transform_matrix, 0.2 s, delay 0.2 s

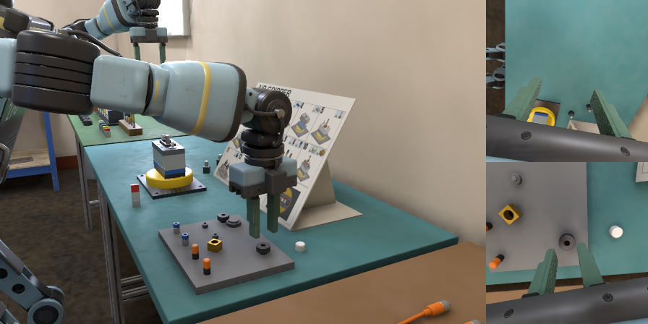R 571 -438 64, 1 0 -100, 95 31 1, 28. L 442 362 304, 0 0 -100, 99 17 0, 68. Base. Camera 359 -1083 381, 25 93 -28, 96 -27 -1
right matrix: -0.307 0.952 0.007 0.571 0.952 0.307 0.003 -0.438 0.000 0.008 -1.000 0.064; gripper: 0.028
left matrix: -0.172 0.985 0.004 0.442 0.985 0.172 -0.004 0.362 -0.005 0.004 -1.000 0.304; gripper: 0.068
base: 0.000 0.000 0.000

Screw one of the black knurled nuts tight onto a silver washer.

right matrix: -0.310 0.951 0.010 0.571 0.951 0.310 0.001 -0.436 -0.002 0.010 -1.000 0.061
left matrix: -0.171 0.985 0.003 0.441 0.985 0.171 -0.005 0.362 -0.005 0.002 -1.000 0.305
